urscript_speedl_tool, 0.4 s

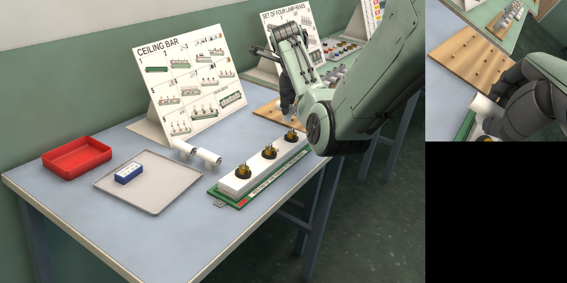R 263 499 1084, 0 100 -1, 62 0 78, 23, tips 20 35 148, 31 76 150, 8 77 150, -14 52 67. Base. Camera 624, 4 50 86, 100 -7 0

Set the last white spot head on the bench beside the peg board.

speedl(in_tool([0.117, 0.094, 0.082, 0.00, 0.00, 0.00]), a=5)
rq_move(238)
set_thumb([-0.001, -0.007, 0.004])
set_index([0.000, 0.005, 0.002])
set_middle([0.000, 0.005, 0.001])
set_ring([0.000, 0.000, 0.000])
set_base([0.000, 0.000, 0.000])
